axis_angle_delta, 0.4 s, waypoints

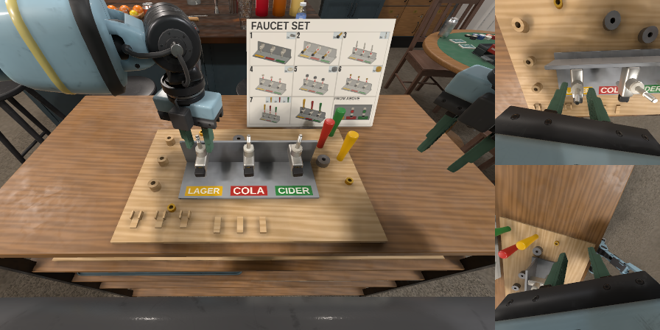R 405 -324 194, 0 0 -100, -86 -50 0, 40. L 496 106 127, 0 0 -100, -26 -97 0, 37. Base. Head 0 51. Camera 185 0 438, 63 0 -78, 0 -100 0

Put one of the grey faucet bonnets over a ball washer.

right position: 0.0 0.0 0.0
left position: 0.8 -0.4 4.7; rotation: 0.00 -0.05 1.00 7.2; gripper: 5.2
